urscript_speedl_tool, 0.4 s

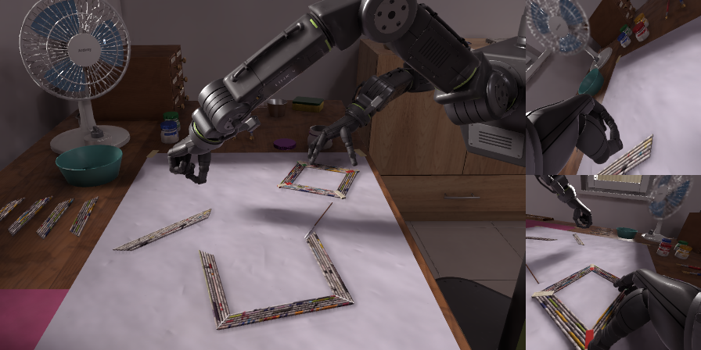R 164 442 1004, -8 83 -55, -99 -2 12, 81, tips 13 -10 103, 18 89 104, 3 90 105, -11 90 102, -24 88 86. L -138 399 801, -6 100 -6, 73 0 -68, 0, tips 15 -34 90, 16 -42 91, 5 -37 60, -9 -34 53, -18 -33 48. Camera 1217, 0 43 90, 100 1 0

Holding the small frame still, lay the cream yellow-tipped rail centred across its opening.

speedl(in_tool([-0.002, 0.000, 0.003, 0.03, 0.01, 0.01]), a=5) # right
rq_move(0) # right
set_thumb([0.000, 0.000, 0.000]) # right
set_index([0.000, 0.000, 0.000]) # right
set_middle([0.000, 0.000, 0.000]) # right
set_ring([0.000, 0.000, 0.000]) # right
set_little([0.000, 0.000, 0.000]) # right
speedl(in_tool([-0.048, 0.020, 0.027, 0.00, 0.13, 0.07]), a=5) # left
rq_move(179) # left
set_thumb([-0.007, 0.058, 0.007]) # left
set_index([-0.009, -0.064, 0.009]) # left
set_middle([0.000, 0.000, 0.007]) # left
set_ring([0.000, 0.000, 0.004]) # left
set_little([-0.001, 0.000, 0.004]) # left
